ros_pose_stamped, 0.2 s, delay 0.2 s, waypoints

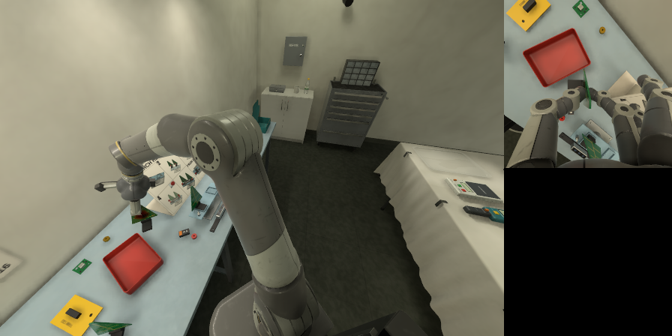R 600 312 237, 14 30 -94, 99 -9 12, 0, tips 0 -14 175, 30 94 176, 0 5 177, -30 94 176. Camera 14 115 794, 66 -38 -65, -49 -87 0
pose: {position: {x: 0.6003, y: 0.3121, z: 0.2373}, orientation: {x: -0.723, y: -0.670, z: -0.156, w: 0.063}}
gripper: {position: 0.0000}
thumb: {thumb_x: 0.0000, thumb_y: -0.0140, thumb_z: 0.1752}
index: {index_x: 0.0303, index_y: 0.0942, index_z: 0.1760}
middle: {middle_x: 0.0000, middle_y: 0.0053, middle_z: 0.1774}
ring: {ring_x: -0.0303, ring_y: 0.0941, ring_z: 0.1760}

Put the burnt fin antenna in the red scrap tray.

pose: {position: {x: 0.5508, y: 0.3937, z: 0.2200}, orientation: {x: -0.799, y: -0.577, z: -0.161, w: 0.043}}
thumb: {thumb_x: 0.0000, thumb_y: 0.0027, thumb_z: 0.1676}
index: {index_x: 0.0303, index_y: 0.0943, index_z: 0.1759}
middle: {middle_x: 0.0000, middle_y: -0.0216, middle_z: 0.1620}
ring: {ring_x: -0.0303, ring_y: 0.0942, ring_z: 0.1759}
